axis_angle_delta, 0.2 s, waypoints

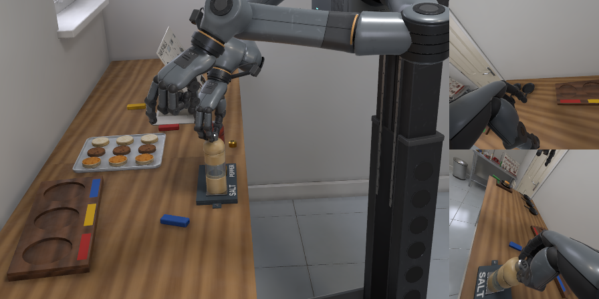R 458 16 1032, 1 0 -100, 77 64 1, 16, tips 14 31 123, 25 65 125, 6 62 124, -14 43 56. L 600 337 1221, 7 -19 -98, -91 -42 1, 46, tips 17 -4 124, 27 -88 125, 6 -44 75, -13 -40 66. Base. Camera 751 1391 1610, -21 -89 -41, -97 25 -6

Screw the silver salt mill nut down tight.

right position: 0.0 0.0 0.1; rotation: 0.00 0.00 -1.00 7.0; gripper: 0.1; thumb: 0.6 2.5 -0.9; index: -0.1 -1.5 -0.5; middle: 0.0 -1.1 -0.5; ring: 0.0 0.0 0.0
left position: 0.0 0.0 0.0; gripper: 4.6; thumb: 0.0 0.0 0.0; index: 0.0 0.0 0.0; middle: 0.0 0.0 0.0; ring: 0.0 0.0 0.0
base: 0.0 0.0 0.0
